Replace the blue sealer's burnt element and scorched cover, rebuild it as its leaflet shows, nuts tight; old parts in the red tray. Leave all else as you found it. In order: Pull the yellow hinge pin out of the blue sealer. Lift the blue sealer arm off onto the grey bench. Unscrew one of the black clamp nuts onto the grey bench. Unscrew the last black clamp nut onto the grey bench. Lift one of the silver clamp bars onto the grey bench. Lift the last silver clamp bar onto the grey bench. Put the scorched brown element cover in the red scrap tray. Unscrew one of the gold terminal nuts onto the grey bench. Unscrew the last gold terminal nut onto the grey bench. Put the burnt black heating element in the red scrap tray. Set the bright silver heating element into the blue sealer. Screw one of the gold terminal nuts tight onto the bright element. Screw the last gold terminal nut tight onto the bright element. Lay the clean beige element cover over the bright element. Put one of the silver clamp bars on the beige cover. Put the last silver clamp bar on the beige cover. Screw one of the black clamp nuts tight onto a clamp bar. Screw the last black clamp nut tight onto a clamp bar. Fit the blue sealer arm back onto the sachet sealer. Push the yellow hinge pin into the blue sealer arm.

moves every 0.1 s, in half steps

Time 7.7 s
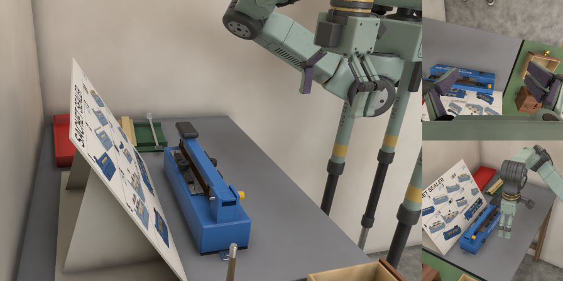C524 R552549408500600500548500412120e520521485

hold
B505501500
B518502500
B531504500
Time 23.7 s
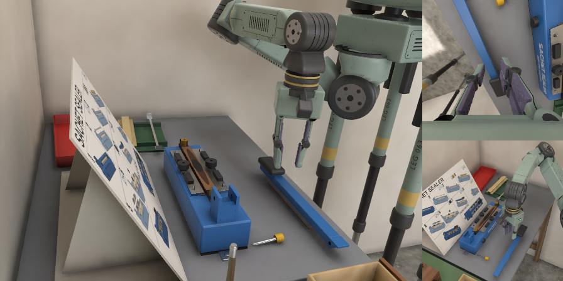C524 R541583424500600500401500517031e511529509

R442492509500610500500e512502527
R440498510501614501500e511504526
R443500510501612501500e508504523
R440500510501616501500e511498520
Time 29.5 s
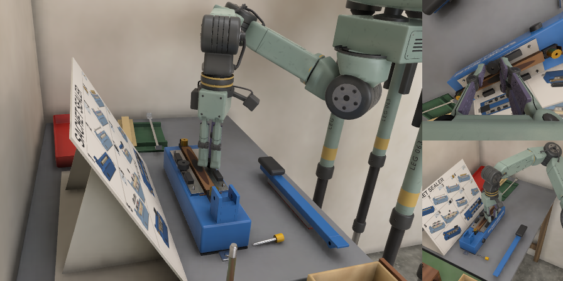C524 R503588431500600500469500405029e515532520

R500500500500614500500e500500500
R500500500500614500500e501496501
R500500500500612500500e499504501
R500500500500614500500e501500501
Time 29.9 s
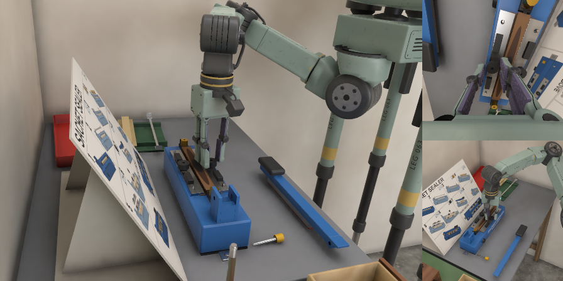C524 R503588431500600500413500450029e516531520

R501500499500616500500e497508500
R500500500501616501500e500498500
R500500500501614501500e497506500
R500500500500616500500e503496500
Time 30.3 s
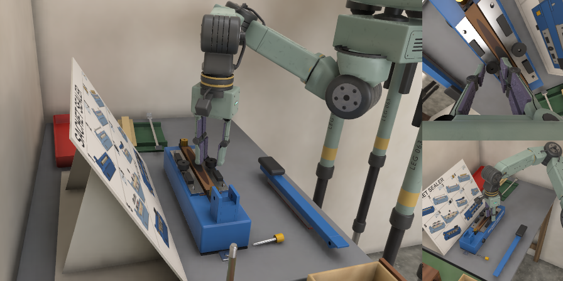C524 R503588431500600500409500542029e515532520

R500500500500612500500e499504501
R500500500500614500500e503494500
R500500500500614500500e499504501
R500500500500614500500e501496499
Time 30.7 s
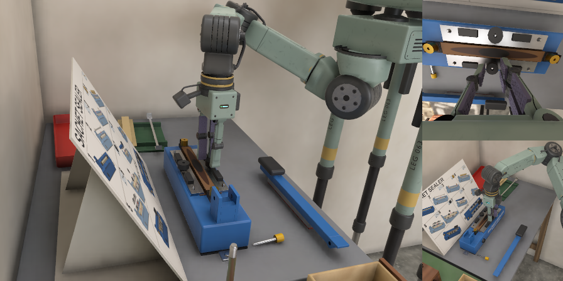C524 R503588431500600500472500596029e516532520

R500500500500612500500e499504499
R500500500500612500500e503494500
R500500500500614500500e499504499
R500500500501614499500e501492499
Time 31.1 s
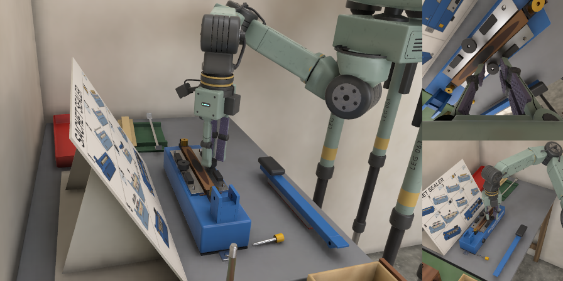C524 R503588431500600500544500590029e516531520

R500502500501614499500e509478497
R500500500501606501500e504490499
R500500500501566501500
R500500500500526500500
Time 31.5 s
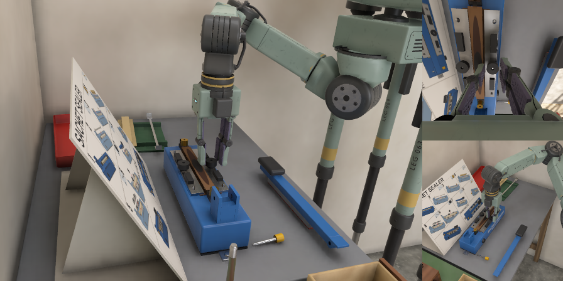C524 R503588431500600500594500534029e517529520

R500500500
hold
R500500500500492500490
R500500500500452500500e487528501
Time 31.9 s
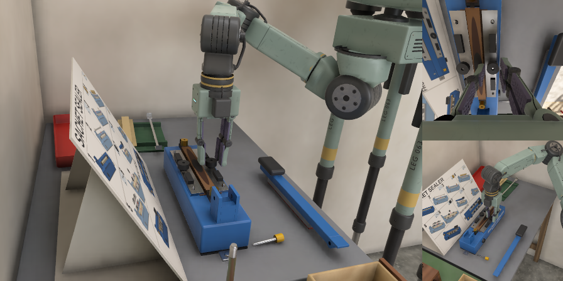C524 R503588431500600500595500531029e517529520

R500500500500406500500
R501502499499384499500
R501500499499380499493
R500502500500378500500
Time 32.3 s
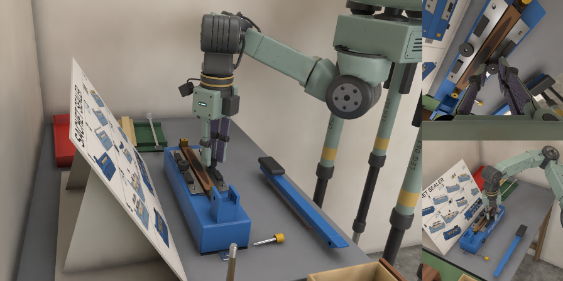C524 R503588431500600500557500582023e513539520

R501502501500380500500e494518500
R501502501500382500500
R501500501500382500500e499504499
R501500501500378500500e501498501
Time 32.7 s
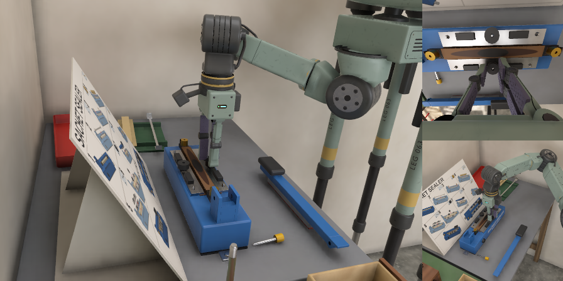C524 R503588430500600500462500593023e512542519

R500502503500380500500e504492504
R500502503500380500500e503498503
R500502503500382500500e500506503
R500502503501382499500e500500500
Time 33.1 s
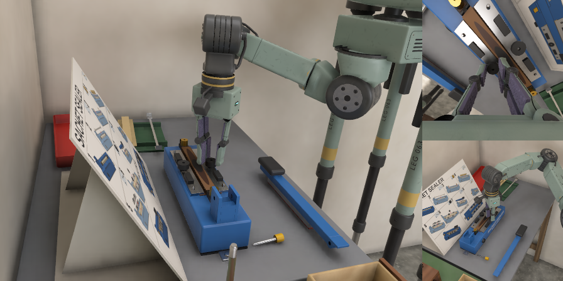C524 R503588430500600499404500529023e512542520

R499502501501382499500
R497502503500382500500e501498501
R497502503500380500500e501498501
R497502503500380500500e504492504
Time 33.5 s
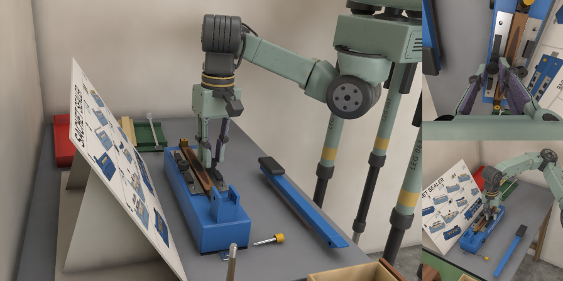C524 R504588431500600500416500446023e512542520

R497502500500380500500e500500500
R497502500500380500500e501496501
R497502500500382500500e499502499
R497502500500382500500e499502499
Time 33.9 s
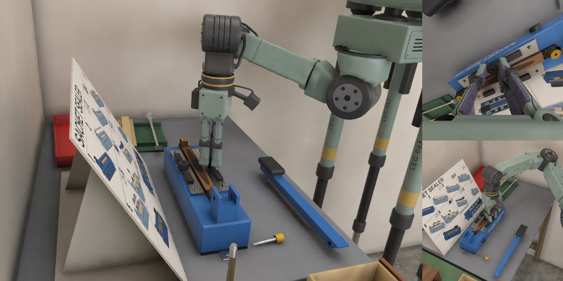C524 R504588431500600500490500401023e512542520

R497502500499382501500e501500501
R497502500499380501500e503496503
R497502500500378500500e501496501
R499502499499378499500
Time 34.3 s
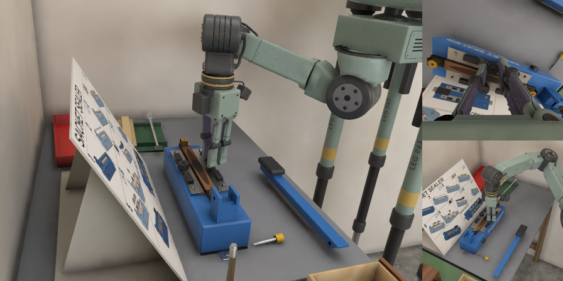C524 R503588431500600500570500428023e512541520

R499502499499388499500
R499502499500430500500
R499502499500474500500
hold
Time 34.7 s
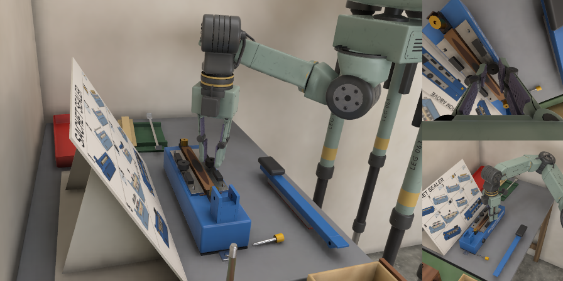C524 R503588431500600500597500474023e510546519

hold
R500502500499550501510e508478506
R500502500499598501506
R500500500500620500500
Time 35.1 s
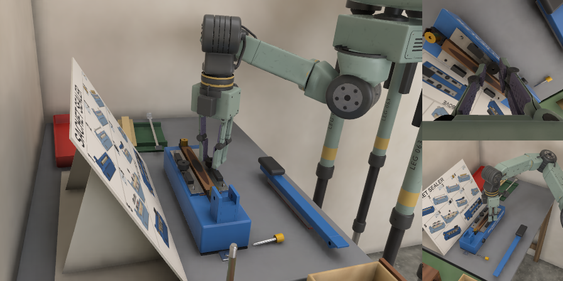C524 R503588431500600500582500443029e512542520

R500498500500622500500
R500500500500618500500e518452505
R500500500500618500500
R500500500500620500500e511476503
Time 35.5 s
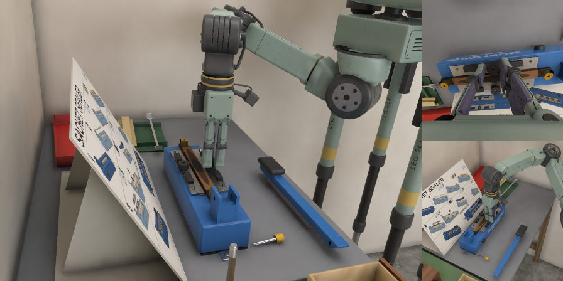C524 R503588431500600500508500400029e515532520

R500500500500618500500e506490503
R500500500500620500500e500502503
R500498500500620500500e501496501
R500500500500620500500e497508500
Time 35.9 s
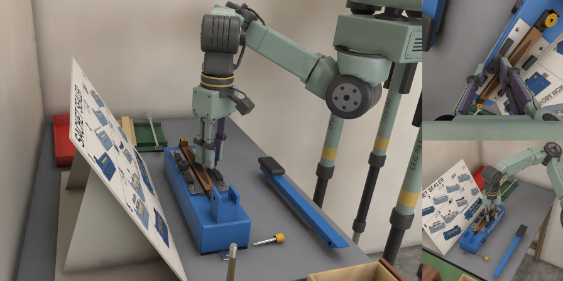C524 R503588431500600500428500431029e516531520

R500500500500616500500e503496500
R501502499500618500500e500502500
R500500500500620500500e500502500
R500500500500618500500e497506500
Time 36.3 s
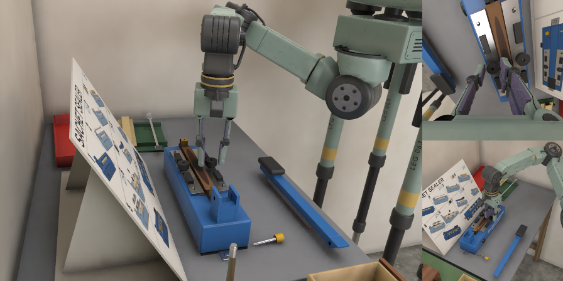C524 R503588431500600500401500510029e516532520

R500500500500620500500e501496499
R501500499500620500500e500500500
R500500500500622500500e501496499
R500500500500620500500e500500500
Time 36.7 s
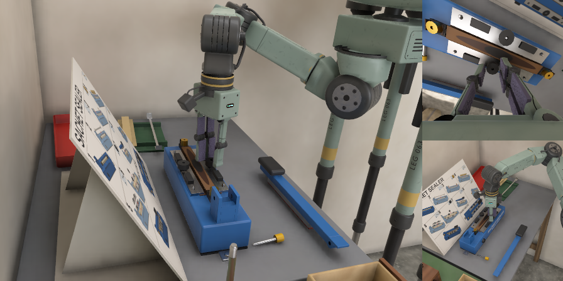C524 R503588431500600500436500577029e516531520

R500500500500620500500e497508500
R500500500501618499500e499502499
R500500500501620499500e500498497
R500500500501618501500e501494499
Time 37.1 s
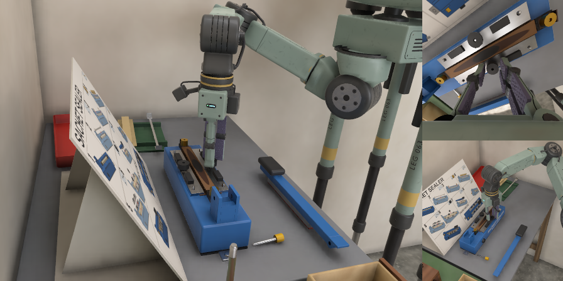C524 R503588431501600500519500598029e516531520

R500500500501618501500e497506500
R500500500500620500500e501496499
R499502499500612500500
R500500500500570500500
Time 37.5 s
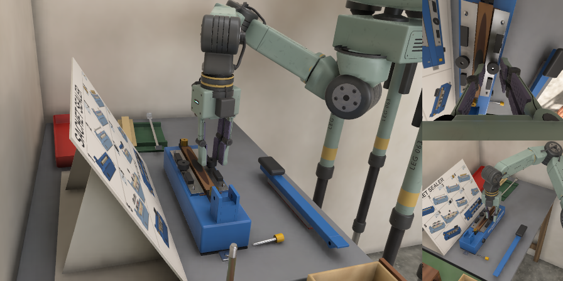C524 R503588431500600500592500540029e517529520

R500500500500528500500
R499500501
hold
hold
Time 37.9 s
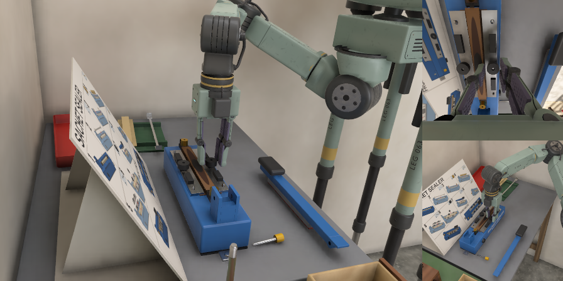C524 R503588431500600500596500529029e517528520

hold
R500500500500450500490
R500500500500402500500e480546500
R500500500500384500500
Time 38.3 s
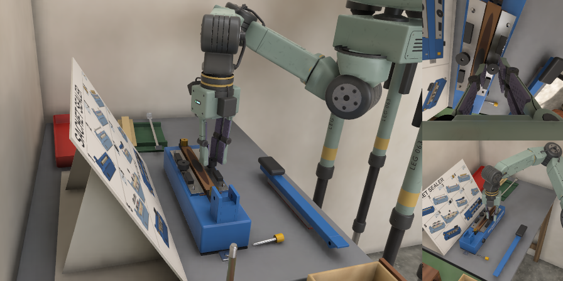C524 R503588431500600500574500568024e516532520

R501500499500380500500
R500500500500380500500
R500500500500382500493
R500500500500382500504e494516500
